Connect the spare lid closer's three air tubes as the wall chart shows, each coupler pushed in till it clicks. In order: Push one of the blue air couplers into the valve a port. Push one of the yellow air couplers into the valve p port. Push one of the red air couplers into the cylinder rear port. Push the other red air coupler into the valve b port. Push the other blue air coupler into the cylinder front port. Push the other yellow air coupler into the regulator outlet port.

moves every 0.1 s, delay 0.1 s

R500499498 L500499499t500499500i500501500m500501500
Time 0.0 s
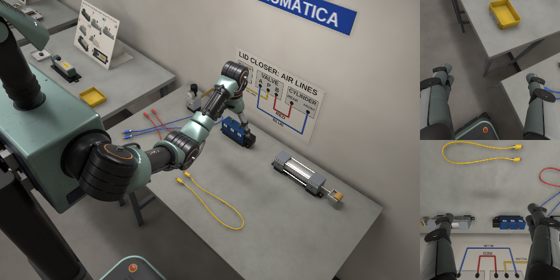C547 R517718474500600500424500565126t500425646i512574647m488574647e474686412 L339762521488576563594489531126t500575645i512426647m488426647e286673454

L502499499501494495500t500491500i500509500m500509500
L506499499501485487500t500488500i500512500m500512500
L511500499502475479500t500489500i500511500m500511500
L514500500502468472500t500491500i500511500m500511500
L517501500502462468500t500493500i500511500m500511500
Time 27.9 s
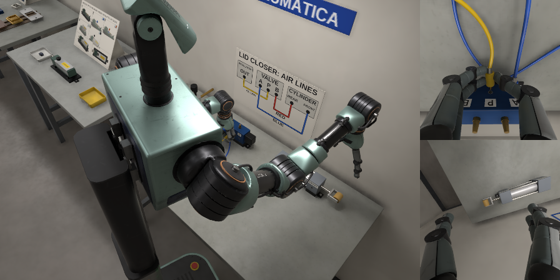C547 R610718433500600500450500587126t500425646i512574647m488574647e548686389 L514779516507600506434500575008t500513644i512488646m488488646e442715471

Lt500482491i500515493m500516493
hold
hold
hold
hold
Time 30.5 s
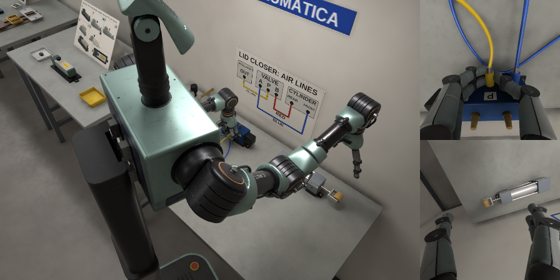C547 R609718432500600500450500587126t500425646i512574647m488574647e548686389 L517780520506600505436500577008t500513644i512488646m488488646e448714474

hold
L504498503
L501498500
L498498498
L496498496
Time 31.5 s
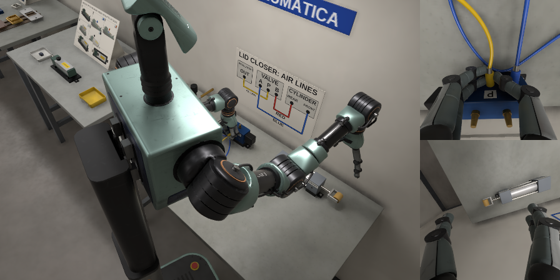C547 R610718433500600500450500587126t500425646i512574647m488574647e548686389 L518780520507600506436500577008t500513644i512488646m488488646e446715473

L498499497t500482491i500515493m500515493
L499499498t500496498i500502498m500502498
L500498499t500507501i500493500m500493500
L500498500t500509502i500491501m500492501
Lt500509502i500491501m500492501
L499498499501500500500i500495501m500496501
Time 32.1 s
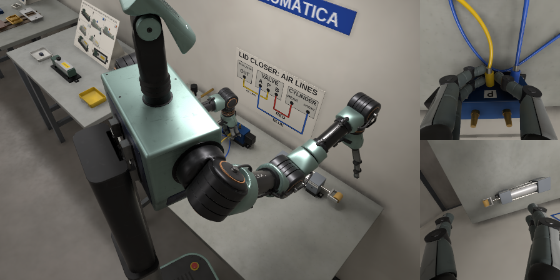C547 R609718432500600500450500587126t500425646i512574647m488574647e548686389 L518779520507600506436500577017t500518644i512483646m488483646e447714473

L495492494503500498500t500501500i500499500m500499500
L489484489505499495500
L481477488510498491500
L475475491515497488500
L469475494518497485500
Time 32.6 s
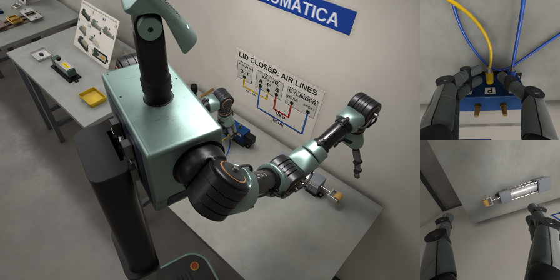C547 R610718432500600500450500587126t500425646i512574647m488574647e548686389 L513773517515597517434497575026t500522645i512479647m488479647e431715468

L462475497520496484500
L454480499518494488500
L447486501514493493500
L442493503509491499500
L440497505505489503500
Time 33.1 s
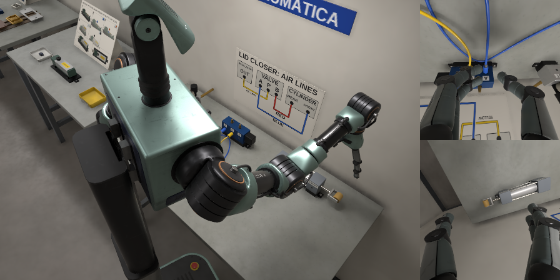C547 R609718432500600500450500587126t500425646i512574647m488574647e548686389 L494763517529585544427490568026t500522645i512479647m488479647e402706465

R500499499 L439500507503487506500
L440501508503487506500
L448501506504490504500
L459501503503493502500
L475500501502496501500
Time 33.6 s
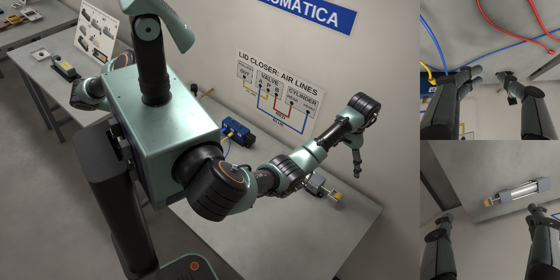C547 R609718433500600500450500587126t500425646i512574647m488574647e549686389 L464763520514583554417480551026t500522645i512479647m488479647e383684478

hold
hold
hold
hold
L499499498
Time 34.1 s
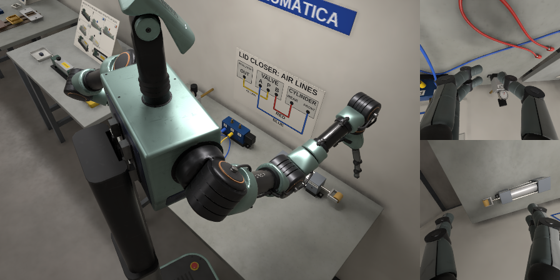C547 R610718432500600500450500587126t500425646i512574647m488574647e549686389 L458763521511582556415479548026t500522645i512479647m488479647e381678481

hold
hold
L492500509499496498500
L484502520499491496500
L474505536499484495500
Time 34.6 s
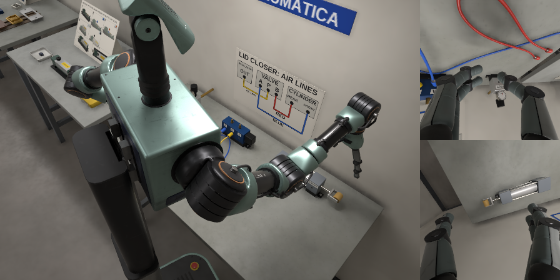C547 R609718432500600500450500587126t500425646i512574647m488574647e549686389 L456764523511582556413481545026t500522645i512479647m488479647e381676483

L468507546499478494500
L465506554501475494500
L466505556502475494500
L469505557500474494500
L473505556496474494500
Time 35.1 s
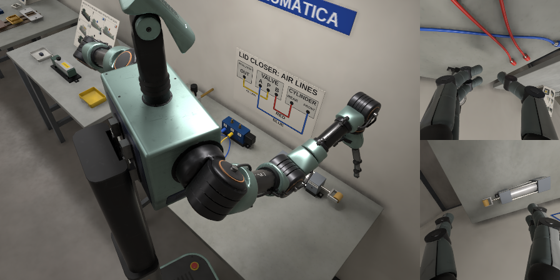C547 R610718433500600500450500587126t500425646i512574647m488574647e549686389 L439768549497581558401490508026t500522645i512479647m488479647e390660504

L476506547490473493500
L478507538486473491500
L479508525483473489500
L479509515481473489500
L480509507481476489500
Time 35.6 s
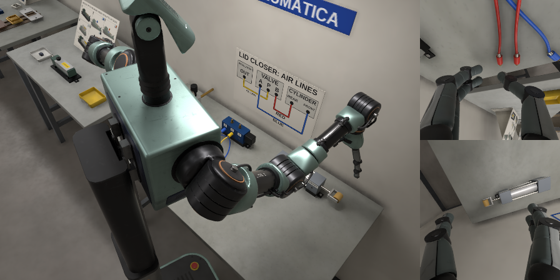C547 R610718433500600500450500587126t500425646i512574647m488574647e549686389 L427772569487593534408501461026t500522645i512479647m488479647e395661508

L482510503480480489500
L486510502481486489500
L493510500486493491500
L497508499491498494500
L499504499
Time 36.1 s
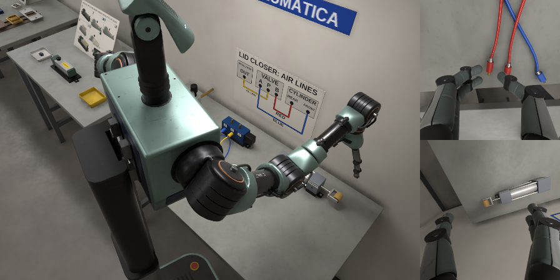C547 R609718432500600500450500587126t500425646i512574647m488574647e549686389 L420778571499600502421501438026t500522645i512479647m488479647e401674506

hold
hold
hold
hold
hold
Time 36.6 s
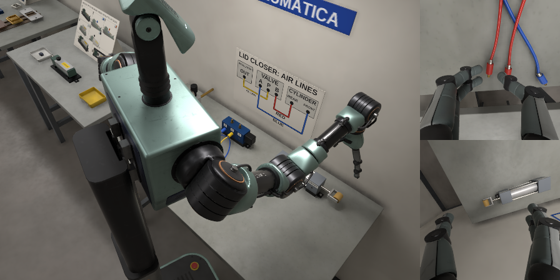C547 R609718432500600500450500587126t500425646i512574647m488574647e549686389 L420779571500600500421500439026t500522645i512479647m488479647e403677505

hold
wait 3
L499498497
hold
L500498498
hold
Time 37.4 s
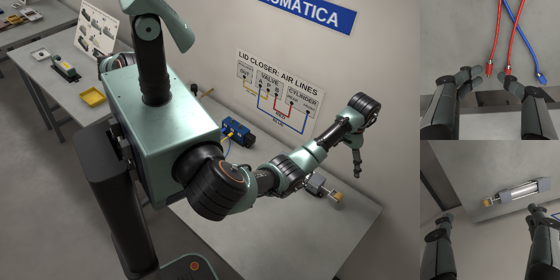C547 R609718432500600500450500587126t500425646i512574647m488574647e549686389 L420779571500600500421500439026t500522645i512479647m488479647e403677505

hold
L500504498500502500500
L500511498500504500500
L500516498500505500500
L500516499500504500500
L500515499500503500500
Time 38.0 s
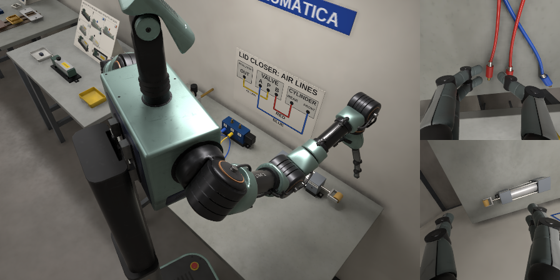C547 R609718432500600500450500587126t500425646i512574647m488574647e549686389 L421783571500600500418500442026t500522645i512479647m488479647e407681505

L500512498
L500508498
L499505498
hold
L499500498
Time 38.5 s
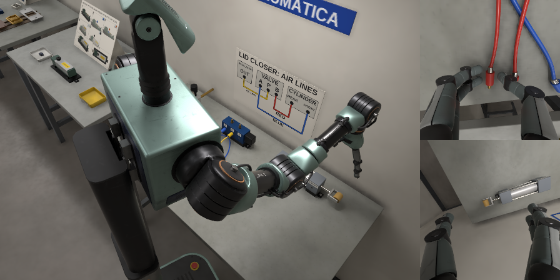C547 R610718432500600500450500587126t500425646i512574647m488574647e549686389 L421789571501600500417500444025t500522645i512479647m488480647e414687504

hold
hold
Lt500496500i500504500m500504500
Li500505500m500505500
Lt500495500
Lt500496500i500505500m500505500
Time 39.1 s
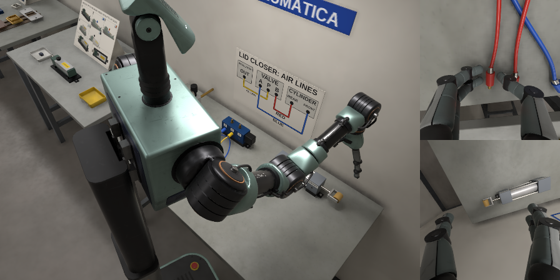C547 R609718432500600500450500587126t500425646i512574647m488574647e548686389 L421789571500600500417500444021t500520645i512481646m488482647e414687504

Lt500496500i500505500m500505500
Lt500496500i500505500m500505500
Lt500498500i500505500m500502500
Lt500499500i500501500
Lt500488495i500508496m500509496
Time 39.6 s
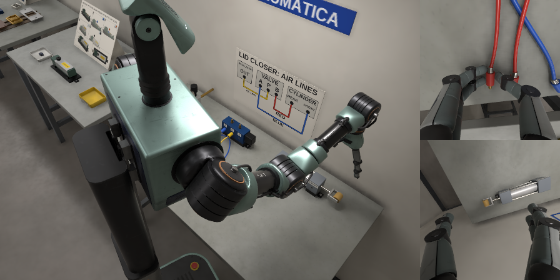C547 R609718432500600500450500587126t500425646i512574647m488574647e549686389 L421789571500600500417500444013t500516646i512487647m488486647e414687504

Lt500477488i500516492m500517492
Lt500470483i500522489m500523489
hold
Lt500473485
hold
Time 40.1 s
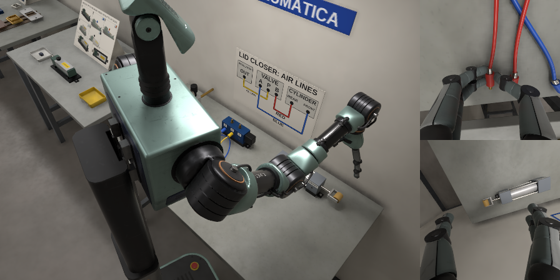C547 R609718432500600500450500587126t500425646i512574647m488574647e549686389 L421790571500600500417500444008t500513644i512489646m488488646e414687504

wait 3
L500493499502500501500
L501486499504501502500
L502479499507503504500t500476487i500519491m500520491
L505477497510505505500t500481491i500515494m500515494
L510475496514510506500
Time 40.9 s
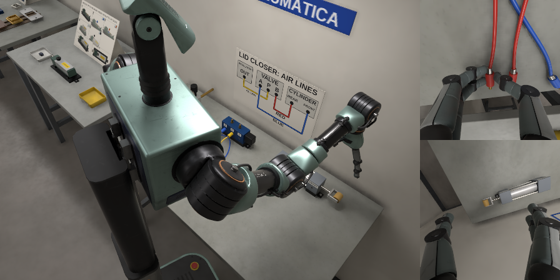C547 R610718433500600500450500587126t500425646i512574647m488574647e549686389 L421786571497600505416500446008t500513644i512488646m488488646e406683503

L516476495516516507500
L524476494519524508500
L530477492521531510500
L535479485520534510500
L539482478519535510500
